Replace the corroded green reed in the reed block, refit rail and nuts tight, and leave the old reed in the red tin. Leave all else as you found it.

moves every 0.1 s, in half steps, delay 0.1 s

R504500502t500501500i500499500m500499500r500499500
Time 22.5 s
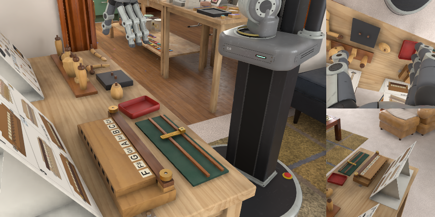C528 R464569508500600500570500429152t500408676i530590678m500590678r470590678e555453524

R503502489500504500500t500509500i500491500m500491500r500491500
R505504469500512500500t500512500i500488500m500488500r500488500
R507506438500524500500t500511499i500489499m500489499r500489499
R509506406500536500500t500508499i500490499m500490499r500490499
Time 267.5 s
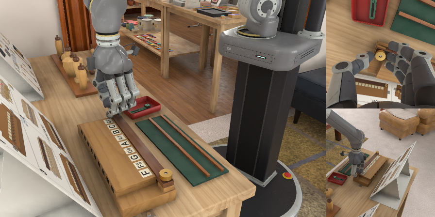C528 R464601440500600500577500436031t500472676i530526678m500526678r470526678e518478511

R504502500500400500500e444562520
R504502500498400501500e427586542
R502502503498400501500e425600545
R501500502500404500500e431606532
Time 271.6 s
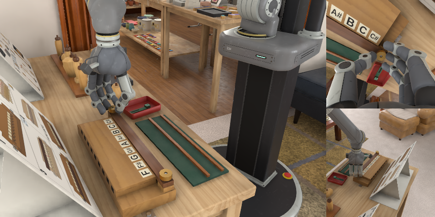C528 R464601440500600500422500562021t500478675i530514676m500523679r470514676e531472493

R504500502500610500500i500501501m500492498
R504502502500610500500t500503499m500493498r500501500
R504502502500610500500t500502499i500502501m500494498
R504502502500610500500r500502500
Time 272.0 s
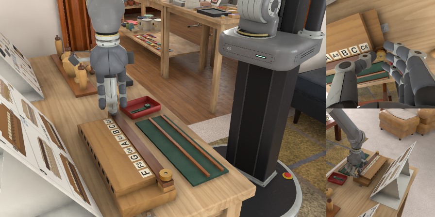C528 R464601440500600499496501600021t500478676i530515677m500522679r470515677e536472487

R503502501501610502500t500502499i500502500m500495498e496534451
R503500501501598502500
R501500502500558500500t500505499i500499500m500493498r500499500
Rt500508498i500497500m500492498r500497500
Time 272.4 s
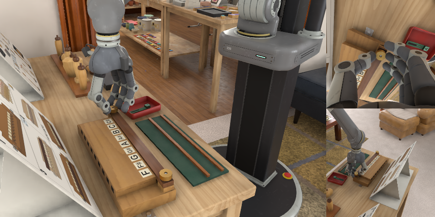C528 R464601440499600500570501571022t500476676i530517677m500522679r470517677e540473481

Rt500511496i500496499m500490497r500496499
Rt500509497
Rt500505498i500499499m500493498r500499499
R504500502500498500500t500501500i500501501m500498500r500501501
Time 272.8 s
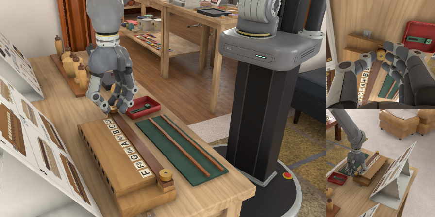C528 R464601440500600500575500566021t500478675i530514677m500522679r470514677e540473480

R504500502500488500500t500499500i500503501m500501500r500503501
R504502502500458500500t500497500i500504501m500502500r500504501
R504502502500428500500t500496500i500505500m500503500r500505500
R504500502500406500500t500496500i500506500m500504500r500506500
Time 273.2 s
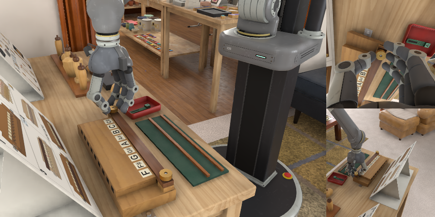C528 R464601440500600500565500576024t500476676i530516677m500524679r470516677e539473481

R502500503500394500500t500495500i500508500m500503499r500508500
R501500502498392501500t500498500m500501499r500507501
R503500501498392501500
R504500502501390502500i500502501m500499500
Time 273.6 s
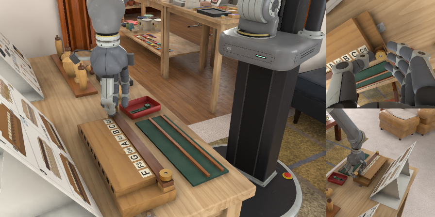C528 R464602440500600500492500600032t500471676i530524677m500527679r470524677e535472487

R503500501501390502500e453530512
R503500501500390500500
R500500504500390500500
R502500503500392500500
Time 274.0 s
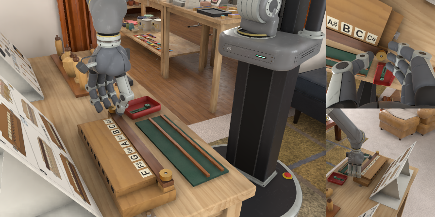C528 R464602440499600500420499559031t500471676i530526678m500526678r470526678e531472494

R504500502500394500500
R504500502500396500500
R504500502500396500500
R503500501500396500500
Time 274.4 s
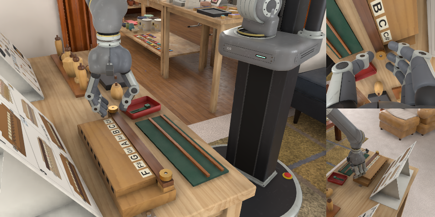C528 R464601440499600500402499481031t500471676i530526678m500526678r470526678e527473499

R501502502500396500500e453542507
R501502502500394500500
R502500503500394500500
R504500502500396500500
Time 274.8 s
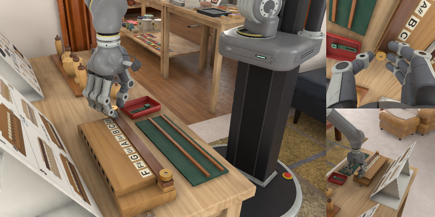C528 R464602440500600500447499415031t500471676i530526678m500526678r470526678e523475505

R503500501500396500500
R500500500501396502500
R501500502501396502500e456544501
R504500502500398500500
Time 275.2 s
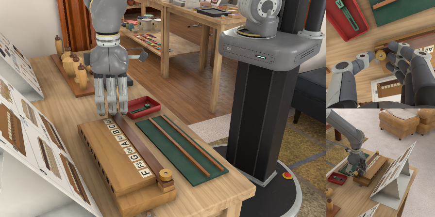C528 R464601440500600500525500403031t500471676i530526678m500526678r470526678e519477510

R501500502500400500500
R503502501500400500500e457550502
R503500501500400500500
R502500503500400500500e447564513
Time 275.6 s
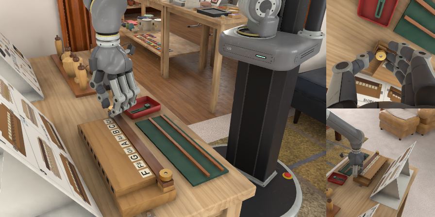C528 R464601440500600500586500449031t500471676i530526678m500526678r470526678e514481516

R503500501500400500500e432586531
R501504502501408497500e428602524
R500504500502418492500e435606504
R501504497504428488500e452586478
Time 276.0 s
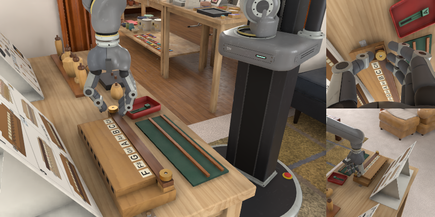C528 R464601440501600500597499522031t500471676i530526678m500526678r470526678e505492527

R502504499503456493500
hold
hold
R502500503500500500500
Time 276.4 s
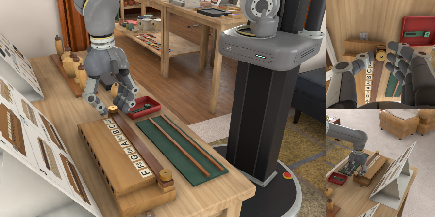C528 R464602440505600504584494554031t500471676i530526678m500526678r470526678e500500528

hold
hold
R503500501500504500500t500504500i500495500m500495500r500496500
R503500501t500505500i500494500m500494500r500495500
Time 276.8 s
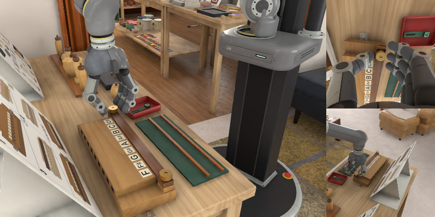C528 R464602440506600504584493554031t500471676i530526678m500526678r470526678e500500528

R503500501500506500500t500505500i500494500m500494500r500495500
R503500501500510500500t500505500i500495500m500499499r500495500
R501500502498522501500t500501500i500499500m500497499r500499500
R501500502498534501500t500509497i500496498m500492498r500496499
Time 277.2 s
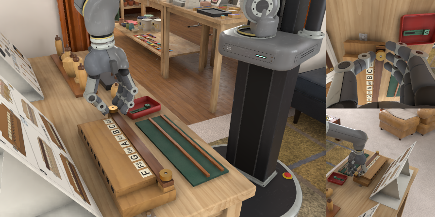C528 R464602440506600504586493550024t500476676i530519678m500523679r470520678e500500527

R502500503500552500500t500517493i500492497m500487496r500492497e487526475
R502500503500568500500t500523489i500489495m500483494r500489495
R504500502500574500500
R507498503500576500500t500521491i500494498m500480493r500494498e490520480
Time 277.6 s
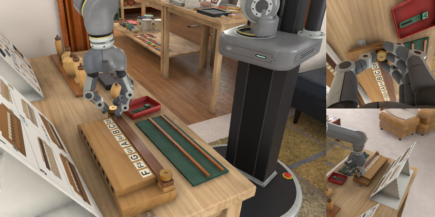C528 R463602440507600501599493513020t500480675i530512675m500524679r470513675e500500529

R507498503498576501500
R508498502497576499500t500519492r500499500
R507498500498574501500t500519492m500478493r500499500
R507498500500574500500t500518492m500479493e492514475
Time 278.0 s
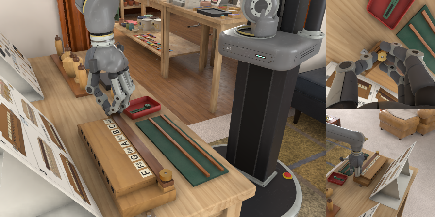C528 R463602441506600497590493456020t500481674i530506673m500525679r470507673e501498532

R509498499500576500500t500517493r500501500
R508498498498576501500t500516494i500501501r500501501
R508498498498574501500t500515494m500480493r500502501e492510472
R506498499498576501500i500501501e491512470
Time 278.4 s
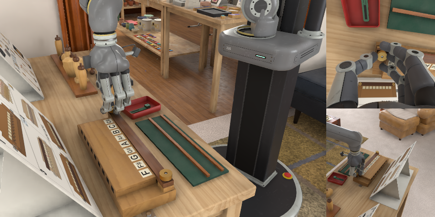C528 R464602441503600494550493414020t500481674i530506674m500524679r470507674e503495533

R505500497500576500500t500514495i500501501m500482494r500502501
R505498497500574500500t500513495i500502501
R505498497498574501500t500512496m500483495r500502501
R503500498498576501500t500511496i500502501m500484495r500502501e493510465
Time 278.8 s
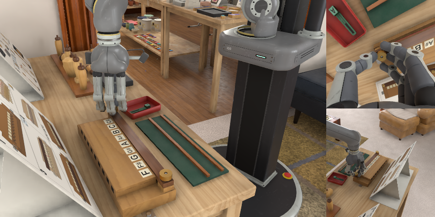C528 R464602441500600494495494400020t500480675i530508675m500524679r470509675e505491532

R503500498498576501500
R503500498498576501500t500510496i500502500m500485495r500502500
R505498497500574500500t500509497i500502500r500502500e493510453
R502498496500574500500m500486495
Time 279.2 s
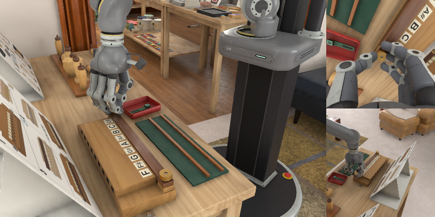C528 R464602441496600494440493420020t500480675i530509676m500524679r470511676e508487529

R501500497500570500500t500510496m500485495
R503498498498562501500t500513495i500499500m500484495r500499500e489518458
R502498496498538501500t500515494i500498499r500498499
Rm500483494
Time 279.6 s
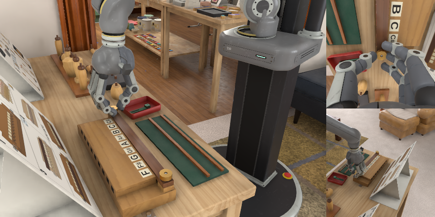C528 R465602441494600497408493461021t500479675i530511676m500524679r470512675e510485525

R502500499i500498499r500498499
Ri500499500r500499500
Rt500511496m500487496
R502498499t500504499m500495499
R500496500t500499500i500501500m500501500r500501500
R500494500t500498500i500503500m500502500r500503500
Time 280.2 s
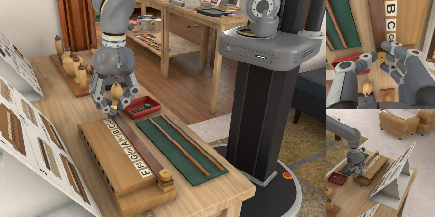C528 R465602440494600498406493466021t500480675i530509675m500524679r470510675e510484525

R502492499t500497499i500505500m500503499r500505500
R503482501t500496499i500506500m500504499r500506500
R504470502t500487500i500518502m500510499r500516502
R508450502500498500500t500480501i500526503m500517500r500524503
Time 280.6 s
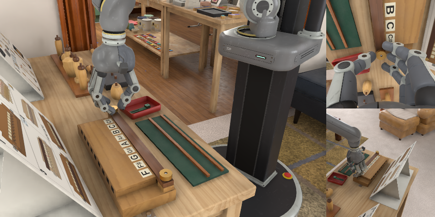C528 R465600440494600497406493466027t500476675i530513675m500527679r470515675e511483525

R515434502500494500500t500479501i500527503m500517500r500526503
R537426503501484497500i500519501e505492490
R556424504503476493500m500505499r500510500e508492493
R564428506503472493500e510490489
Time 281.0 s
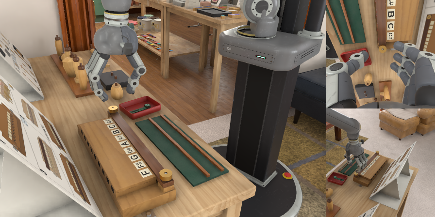C528 R469586440494600497409494460065t500456676i530541678m500544679r470541678e517477527

R566434505503472493500r500502500e509492488
R551448504503478493500
R535466504502484496500
R518484503501492497500
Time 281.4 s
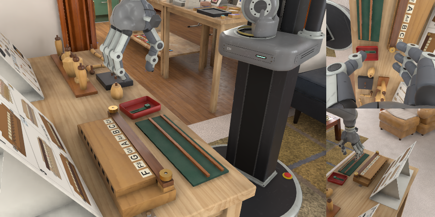C528 R481572441499600499418498443070t500453676i530545678m500546678r470545678e526469531

R508494502
hold
hold
hold
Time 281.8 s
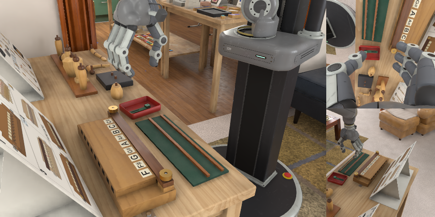C528 R483570441500600500420500440070t500453676i530545678m500546678r470545678e527468531

hold
hold
hold
hold
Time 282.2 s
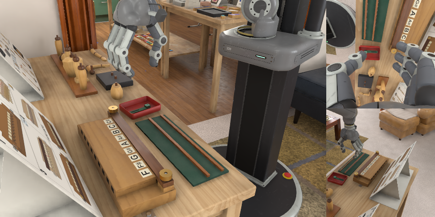C528 R483570441500600500420500440070t500453676i530545678m500546678r470545678e527468531

hold
hold
hold
hold
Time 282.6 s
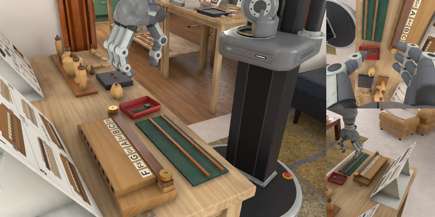C528 R483570441500600500420500440070t500453676i530545678m500546678r470545678e527468531

done
